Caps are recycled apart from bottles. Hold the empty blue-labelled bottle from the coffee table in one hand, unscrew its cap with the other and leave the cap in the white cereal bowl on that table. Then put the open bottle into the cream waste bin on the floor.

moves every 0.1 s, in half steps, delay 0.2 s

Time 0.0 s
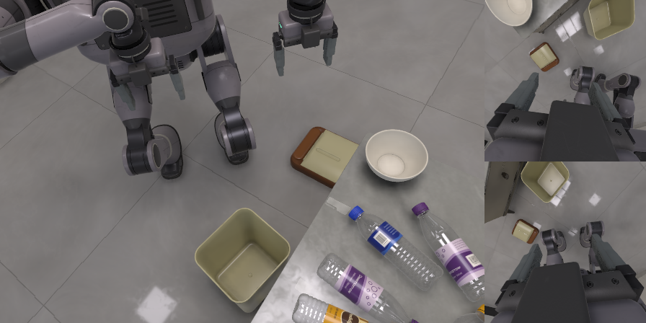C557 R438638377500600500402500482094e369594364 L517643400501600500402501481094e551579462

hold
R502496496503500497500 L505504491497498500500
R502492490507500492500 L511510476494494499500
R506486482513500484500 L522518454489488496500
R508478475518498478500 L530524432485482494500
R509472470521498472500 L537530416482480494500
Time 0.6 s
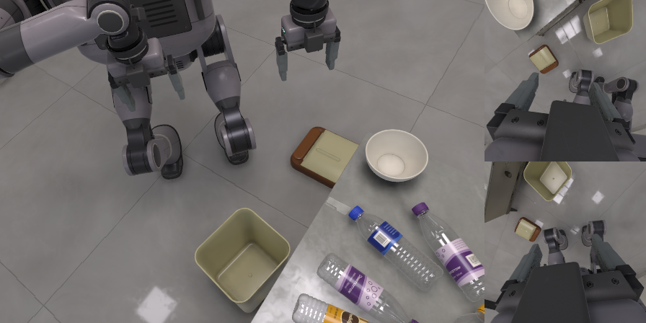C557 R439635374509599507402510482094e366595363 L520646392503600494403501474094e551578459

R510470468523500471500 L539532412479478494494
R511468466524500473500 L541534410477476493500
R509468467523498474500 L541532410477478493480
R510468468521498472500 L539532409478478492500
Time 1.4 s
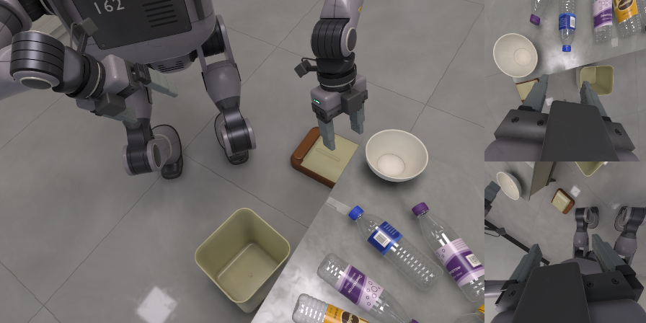C557 R443622359547579539416554492094e357607362 L538660353521592467418498443055e544575434

R517472471523498471500 L521518447485486494500
R520474474523498471500 L512508470490492498500
R520474474523500471500 L504502489
R520474474524500473500 L502500499
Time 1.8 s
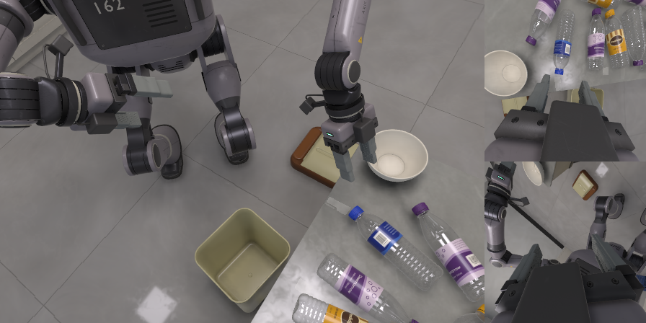C557 R446616353560562550428570500094e359612362 L541663343527588461423495436055e540578424

R520476474523498474500
R520476474521498472500 L500500500
R520474474521500472500
R519474472524500473500
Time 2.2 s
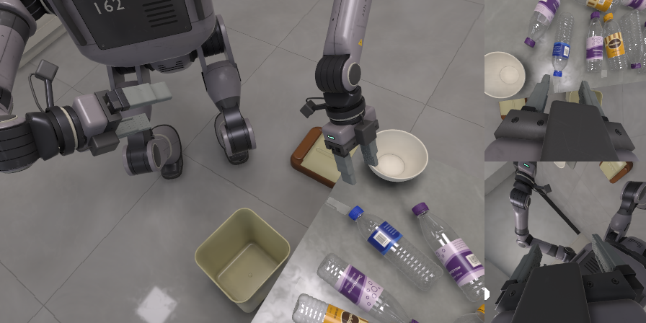C557 R451610347571535561447583515094e365616362 L541663343527588461423495436055e540578424

R519474472523500474500
R514478476518500478500
R510484484512500483500
R505490491507500489500
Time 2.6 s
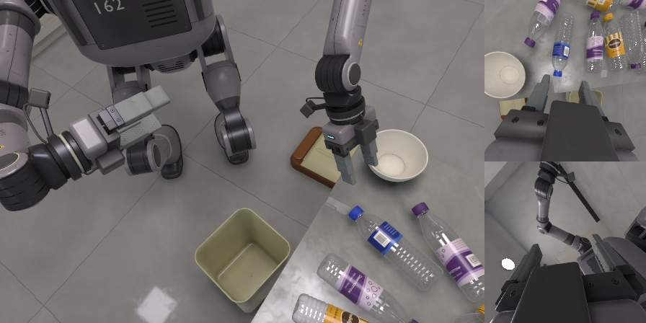C557 R454605342575513565461588527094e374617363 L541663343527588461423495436055e540578424

hold
hold
hold
hold
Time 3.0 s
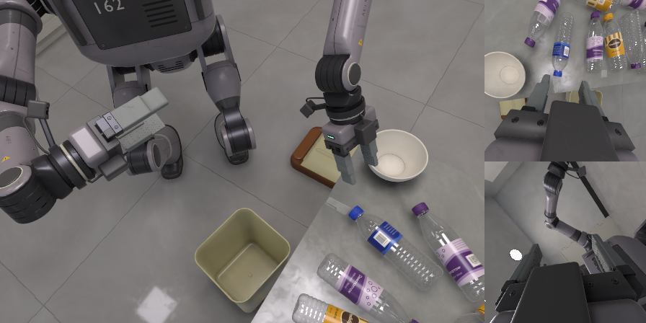C557 R455604341576508565465589530094e376616364 L541663343527588461423495436055e540578424

R500506500 L500504500
R500516500e500512500 L500516500e503520500
R500532500e500528500 L500532500e503534500
R502544499e500538500 L500544500e500540497
R500544500e500540500 L500544500e497540497
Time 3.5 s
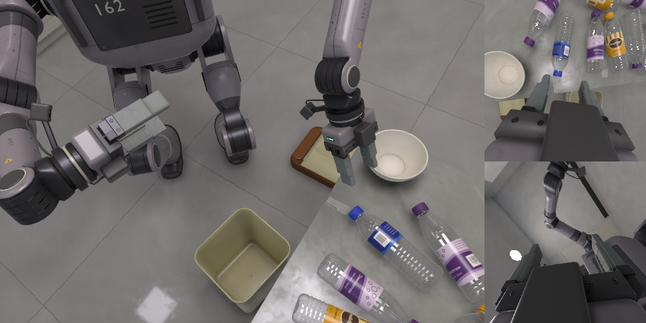C557 R455608341576508565465589530094e376619364 L541667343527588461423495436055e541581424

R500542500e500540500 L500542500e499540498
R500538500e500538500 L500538500e500540500
R500538500e503538500 L500538500e500540500
R500538500e503538500 L500538500e500540500
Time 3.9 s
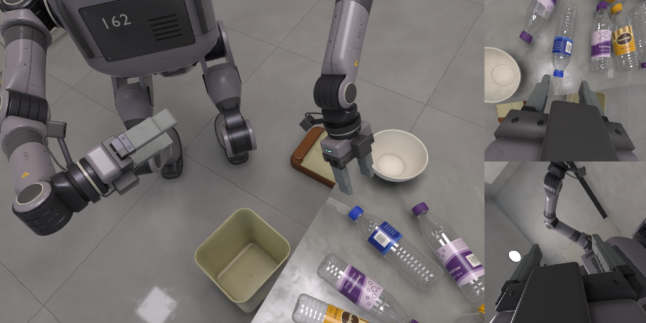C557 R455617340576508565465589530094e376628364 L541676343527588461423495436055e541590424

R500538500e500538500 L500538500e500540500
R500540500e500540500 L500540500e500540500
R500538500e500538500 L500538500e500538500
R501530502e502534499 L500530500e500534503
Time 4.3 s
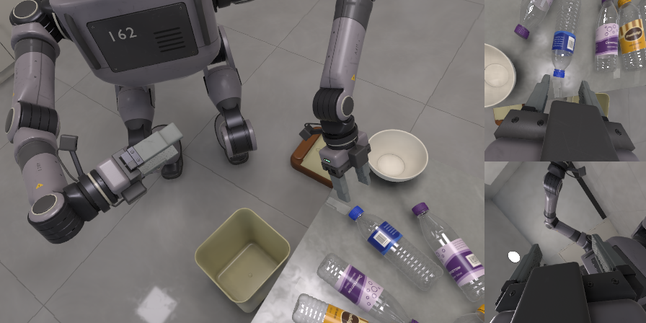C557 R455626340576508565465589530094e376637364 L541685343527588461423495436055e541599424

R500514500e502520499 L500514500e499524506
hold
R498500501
hold
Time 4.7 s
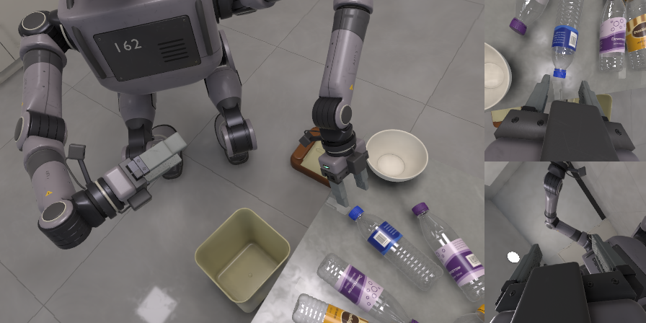C557 R455630340576508565465589530094e376642364 L542689343527588461423495436055e541604425

hold
L502514499
L504530499502498499500
L509550498503498497500
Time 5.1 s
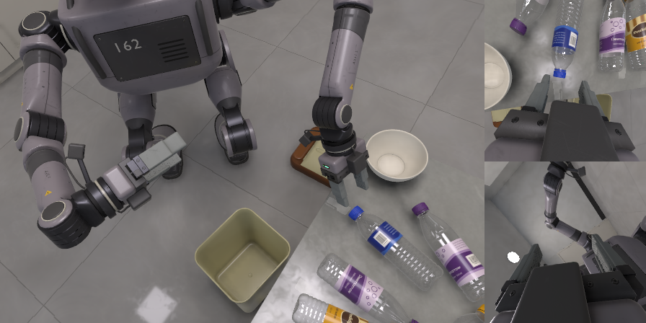C557 R455630341576508565465589530094e376642364 L542690343527588461423495436055e541605424

L512564496503500495500
L512568493
L511558491503500497500
L511546491
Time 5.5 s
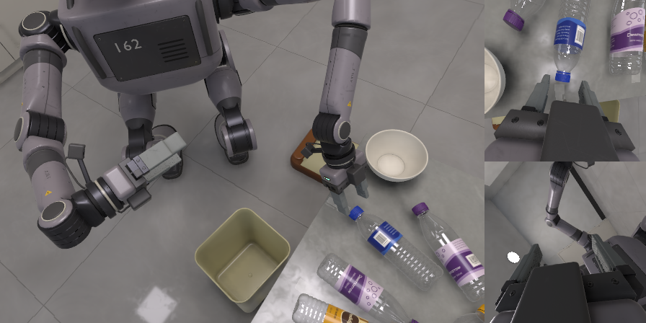C557 R455630341576508565465589530094e376642364 L544704341530588463424499436055e539610418

L510534490
L508522491
L503514495
hold
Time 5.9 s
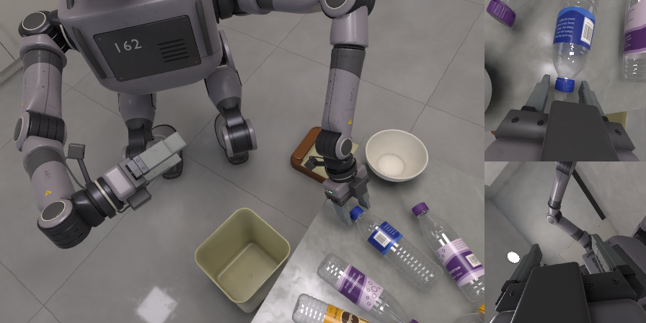C557 R455630340576508565465589530094e376642364 L546711340530588464424499435055e538616413

L502502499
hold
L500500500500500500494
hold
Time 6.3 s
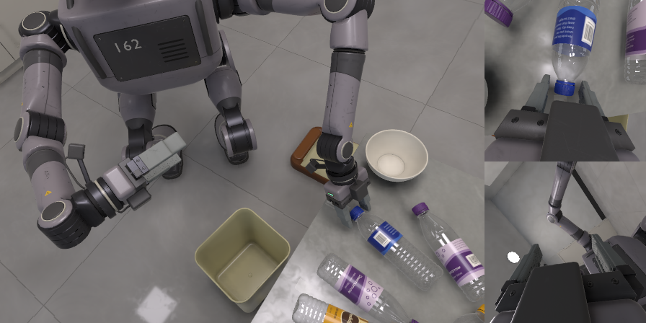C557 R455630340576508565465589530094e376642364 L546711339530588464424499436055e538616413

hold
hold
L500500500500500500494
hold
L500500500500500500494
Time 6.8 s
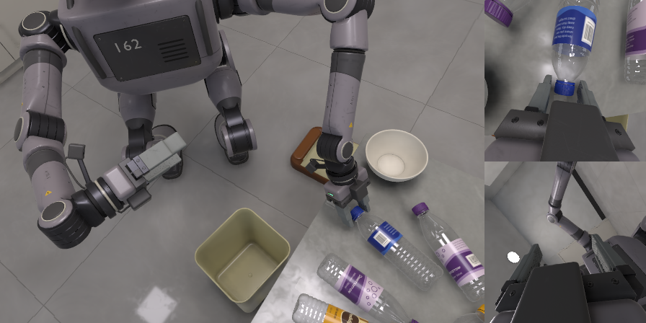C557 R455630341576508565465589530094e376642364 L546711339530588464424499436043e538616413

hold
L500500500500500500494
hold
L500500500500500500494
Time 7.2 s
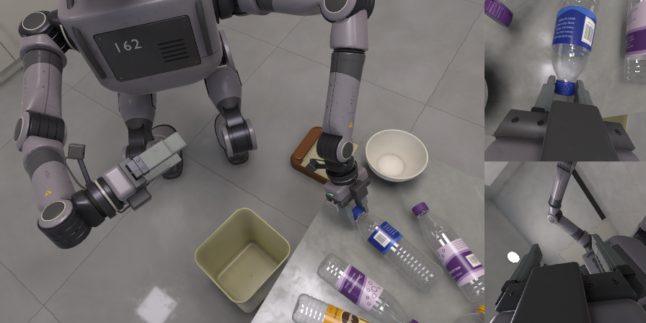C557 R455630341576508565465589530094e376642364 L546711339530588464424499436032e538616413

hold
L500492500
L500478500
L500458500
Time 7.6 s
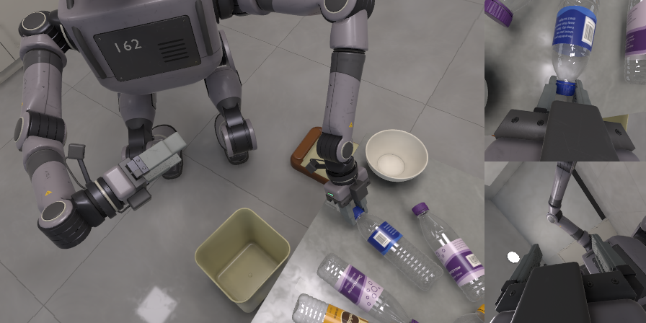C557 R455630341576508565465589530094e376642364 L546711339530588464424499436032e538616413

L500434497
L500418497
L500414500
L500428500
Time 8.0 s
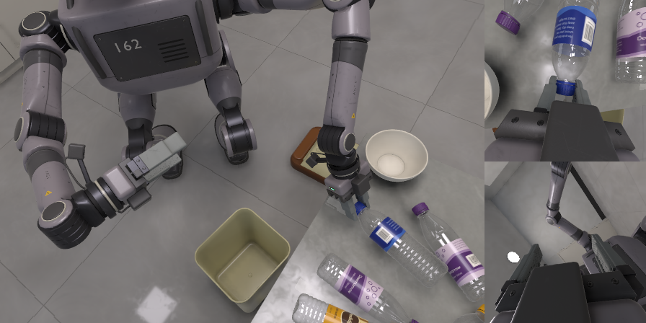C557 R455630340576508565465589530094e376642364 L546697339530588464424499436032e539610418

L500450500
L502470499
hold
hold
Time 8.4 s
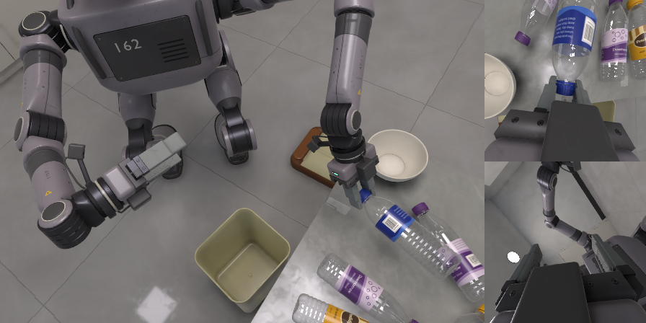C557 R455630341576508565465589530094e376642364 L546686339530588464424499436032e539605422

L500500500
hold
R500500500513500510500 L495494504499502498500
R500500500535502531500 L492484512497508497500
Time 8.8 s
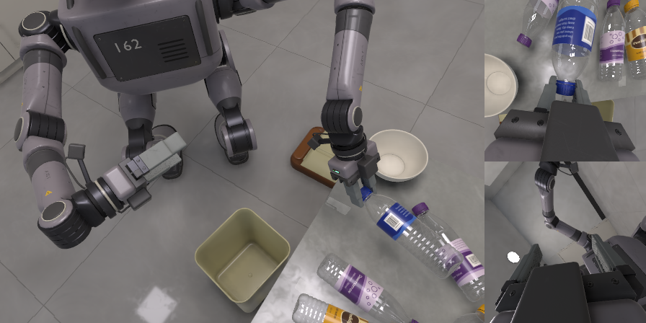C557 R455630340576508565464588531094e376642364 L546685339530588464424499436032e539605423

R500500500556506550500 L485470525495516494500
R500500500569508560500 L475454539494526492500
R500500500577508566500 L467442548494532489500
R500498500579508570500 L466440550494532489500
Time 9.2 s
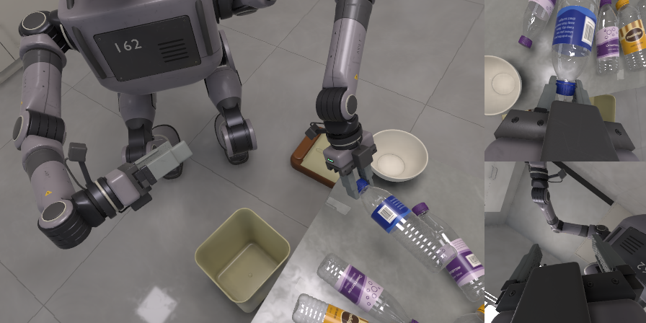C557 R455630341576508565440547565094e375641364 L542677346528585456415501448032e542601431

R500500500580508567500 L466440550494532489500
R502500499580508567500 L466440550496534488500
R500500500579508570500 L465440552496534488500
R500500500578506568500 L466440553494532489500
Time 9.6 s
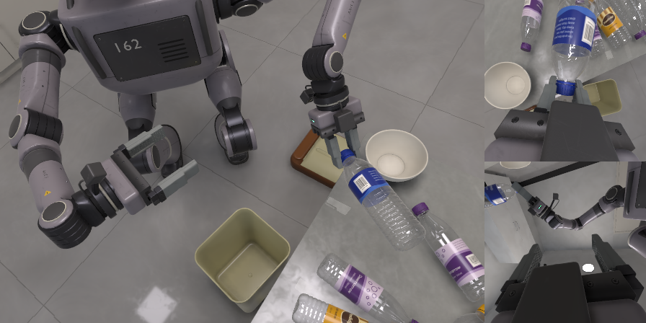C557 R455630340576508565438478575094e375640363 L535665356524581447405507468032e547598449

R500500500578508568500 L466440550493532488500
R500500500579508570500 L466440550493532488500
R500500500581508568500 L467446548496534488500
R500500500580508567500 L467458539496534488500e508534542
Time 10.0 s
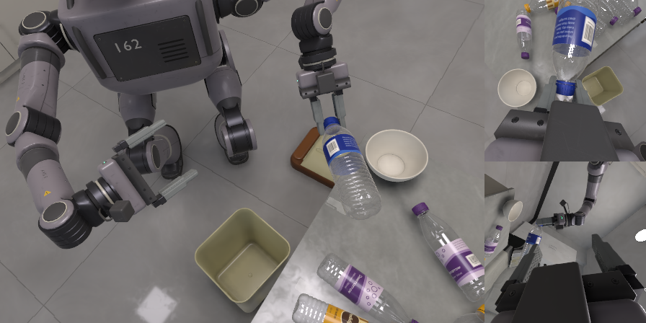C557 R455630341576508565471415544094e374638363 L527652367517576437401515492032e551605466

R500500500578508568500 L467468526497532487500e506522526
R500500500579508570500 L468478518500532487500
R500500500579506570500 L472486513501532486500
R500500500578506568500 L470486511499532486500
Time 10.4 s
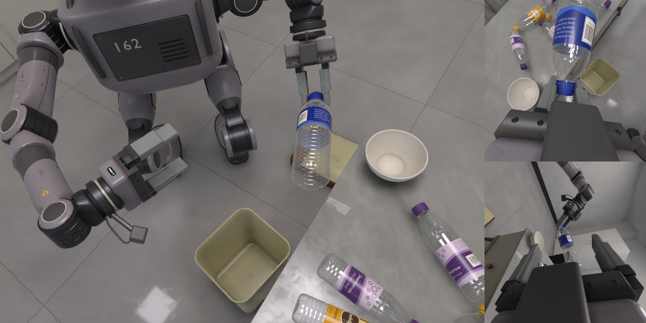C557 R455630341576508565528406479094e373637363 L519645374506574433405525519032e552611472

R500500500574508563500 L469486512499532486500
R500500500565508555500 L470486511500532487500
R499500498544504539500 L470486511500532487500
R500500500519500518500 L470488511500532487500
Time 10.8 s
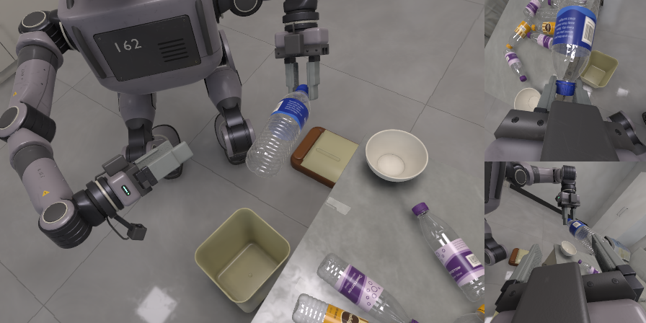C557 R455630341576508565557445439094e372636363 L513642377499574432415534539032e553612473

L469488512499534486500
R500500500 L469488512499532486500
L475490510500526490500
L482492507499520493500
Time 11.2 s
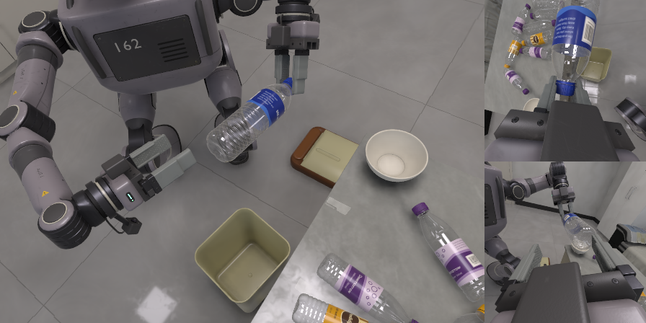C557 R455630340575508565561455435094e373635363 L505639380489574434433544560032e552612473

L491494505499512496500
hold
hold
L500500500500500500500
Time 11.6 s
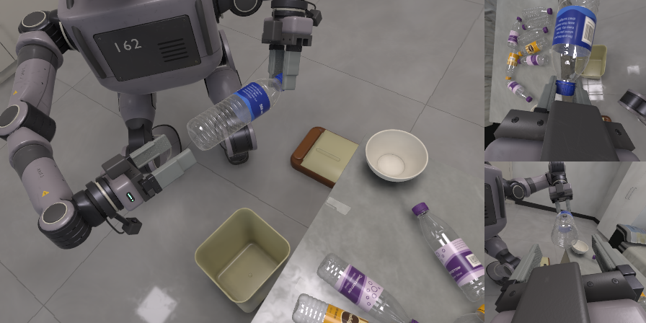C557 R455630340575508565561455435094e373635363 L503638380486575435439546565032e552612473

hold
R507502505
R516504513
R530506524500500500497
R545508536
R554508544500498500495e510502502
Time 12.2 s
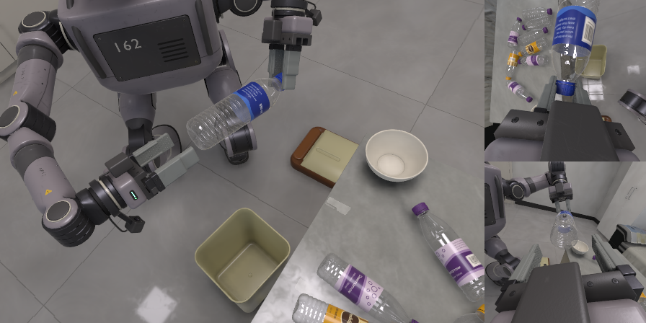C557 R459631343575508565561455435094e373636363 L503638380486575435439546565032e552612473

R552508545
R544504539
R533504528
R518502516
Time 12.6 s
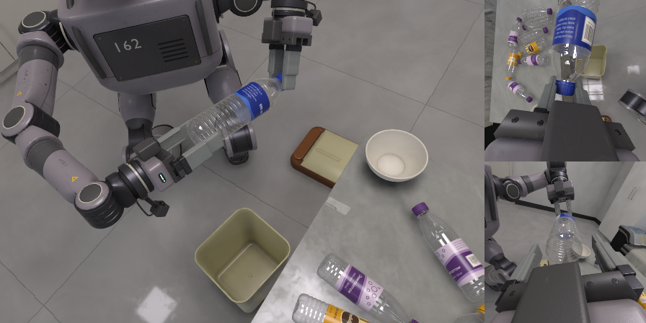C557 R469632352575508566562455436094e375637363 L503638380486575435439546565032e552612473

R508502507500502500495
hold
R499500498
R499498498500500500495
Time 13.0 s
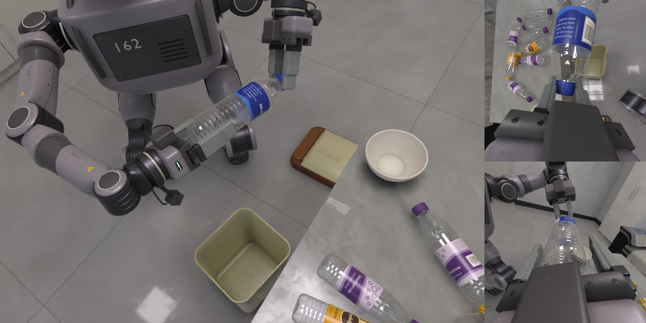C557 R472633355575508565561455435084e376637363 L503638380486575435439546565032e552612473

hold
R500500500500500500495
hold
R500500500500500500495
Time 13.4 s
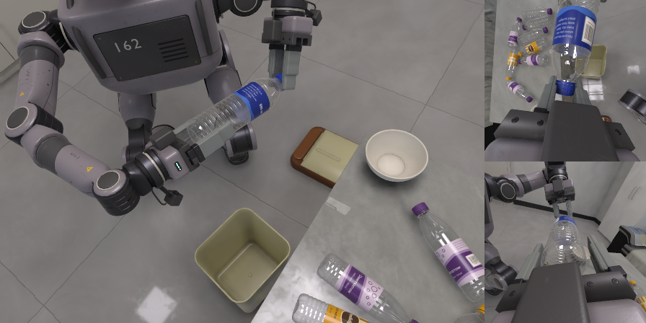C557 R472632355575508565561455435074e376637363 L503638380486575435439546565032e552612473

hold
R500500500500500500495
hold
R500500500500500500495
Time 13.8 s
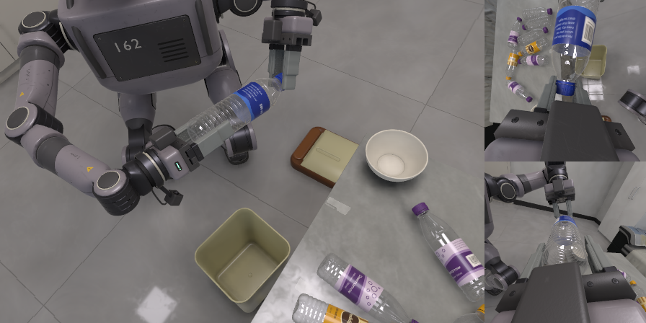C557 R472633355575508565561455435066e375637363 L504638380486574435439545565032e552612473

hold
hold
hold
R500500500500498500495 L500502500500502500524
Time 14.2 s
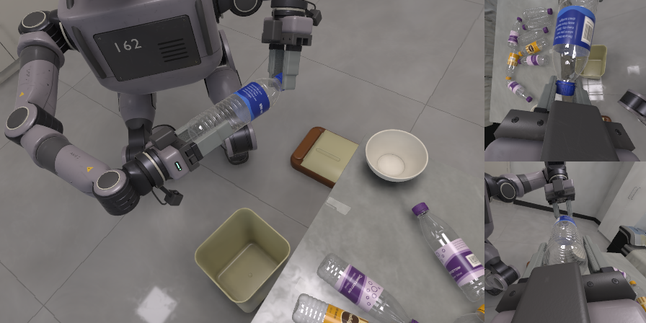C557 R472633355575508565561455435063e375637363 L503638380486574435439545565032e552612473

hold
L500500500
R498500501500500500505
R500500500 L500500500502500499500
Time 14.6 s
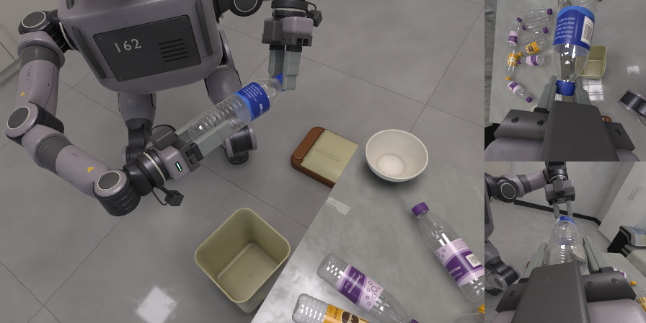C557 R472633355575508566561455435062e376637364 L503638380486574435439545565044e553612473

hold
L500500500498502501500
L499500498494504505500
L499500498489508512500
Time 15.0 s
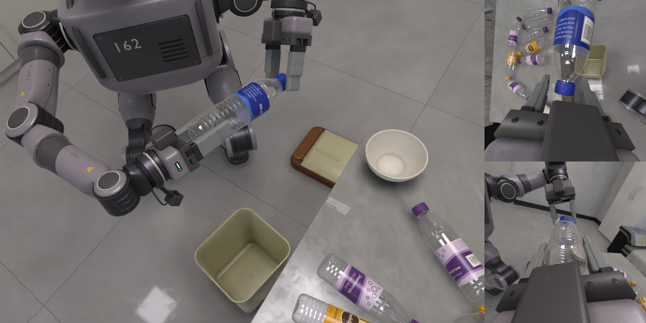C557 R472633355575508566561455435062e376637363 L503638380486574435439545565056e553612473

L497498500484512518500
L496498498481514521500e517666461
L496498498481514521500
L500500500479514522500
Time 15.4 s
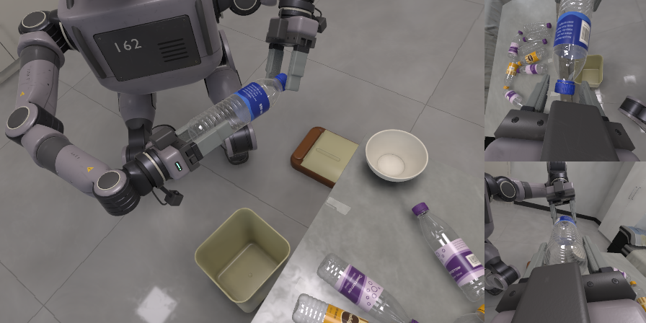C557 R472633355575508566561455435062e376637363 L503638380471564429439546565056e557639468

L499500498478514523500
L499500498479514525500
L498498501479516525500
L498496501478516523500
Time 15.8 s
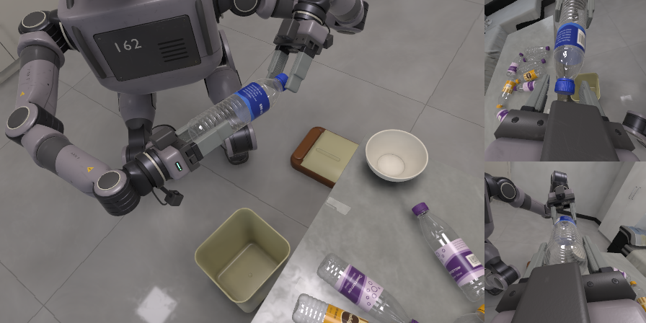C557 R472633355575508566561455435062e376637363 L502638380451542424439546565056e550668463

L500496500478514523500
L500496503478514523500
L500496503478516523500
L500498503479516525500
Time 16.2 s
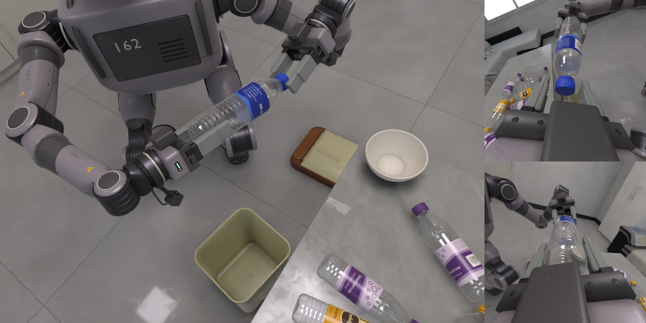C557 R472633355575508566561455435062e376637363 L502637380438522425439546564056e539685462

L500498503479516525500
L500496503481514521500
L501498502484510515500
L501498502487506506500
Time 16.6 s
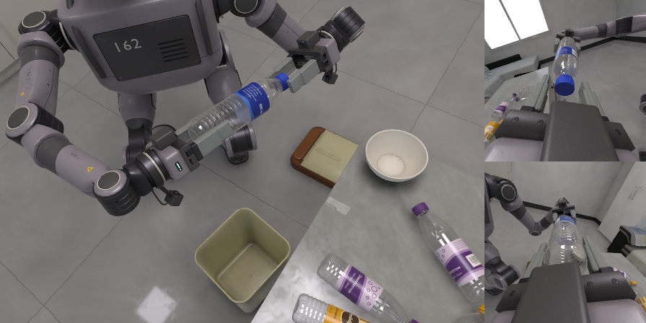C557 R472633355575508566561455435062e376637363 L502636381427498432438545564056e528695460

L500500500477502488500
L498500501467498472500
L500500500464496468500
L500500500468496470500
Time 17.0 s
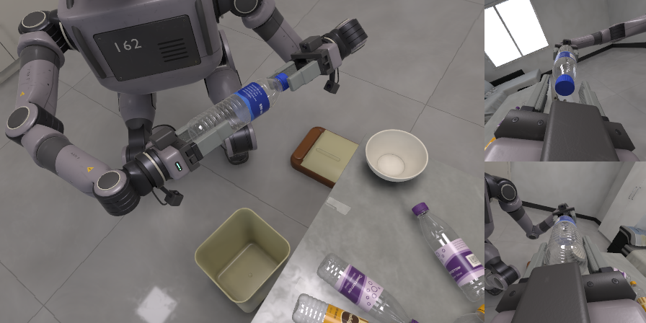C557 R472633355575508566561455435062e376637363 L502636381425492434444561556056e523698457

L500500500482498484500
hold
hold
L498496504500500500490
